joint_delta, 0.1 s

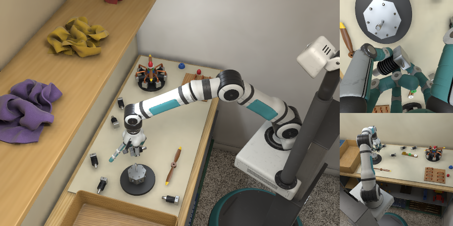R joints -42 44 73 -2 60 74, 563 439 172, 5 1 -100, 85 -52 4, 29, tips 0 -25 147, 117 -38 125, 12 18 146, -12 18 147, 20 7 93. Torso joints 729. Base. Camera -181 1075 1487, 43 -52 -74, -77 -64 0

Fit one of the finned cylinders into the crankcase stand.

R472591347503564561485t500513494i500500500m496491494r504491495l500500500 B500500500
